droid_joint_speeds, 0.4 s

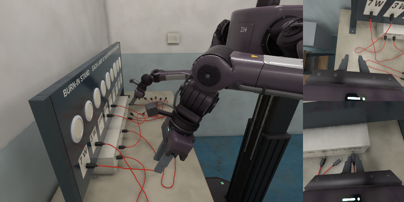R joints 13 25 8 69 -38 -44 29, 606 -416 61, 54 0 -84, 0 -100 0, 12. L joints 41 82 -43 121 -71 -20 121, 466 345 258, 41 0 -91, 0 -100 0, 30. Torso joints 849. Base. Camera 495 670 596, -3 -90 -43, -100 3 -1

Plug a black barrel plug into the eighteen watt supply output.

[0.20, -0.01, -0.09, -0.24, 0.07, 0.03, -0.08, 1.00, 0.01, -0.04, 0.00, -0.04, -0.02, -0.01, -0.01, 0.73, 0.000, -0.001, 0.000, -0.003]
